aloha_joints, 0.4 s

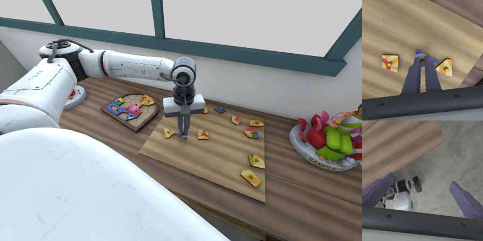R joints -3 106 14 126 -70 89 -116, 320 -366 184, 0 0 -100, -42 -91 0, 128. L joints 88 55 -93 115 -93 86 -74, 412 234 66, 1 0 -100, -72 70 0, 10. Torso joints 326. Base. Head 36 47. Camera 135 46 495, 55 40 -73, 58 -81 0
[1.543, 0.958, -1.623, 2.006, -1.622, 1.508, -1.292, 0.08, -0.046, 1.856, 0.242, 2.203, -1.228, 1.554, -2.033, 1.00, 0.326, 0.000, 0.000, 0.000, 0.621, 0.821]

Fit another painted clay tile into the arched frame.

[1.573, 1.070, -1.619, 2.032, -1.588, 1.526, -1.086, 0.05, -0.048, 1.853, 0.238, 2.205, -1.234, 1.550, -2.032, 1.00, 0.328, 0.000, 0.000, 0.000, 0.619, 0.821]
